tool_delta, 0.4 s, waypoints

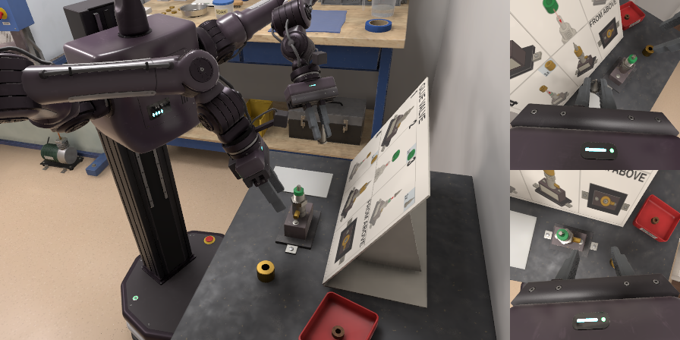R 9 522 612, 45 89 -10, 0 -12 -99, 54. L 118 495 790, 20 71 -67, -96 0 -28, 14. Base. Camera 670, -4 60 80, 100 7 0

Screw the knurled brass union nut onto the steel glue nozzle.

R452546541515466465501 L546570550508501493497 B501500500
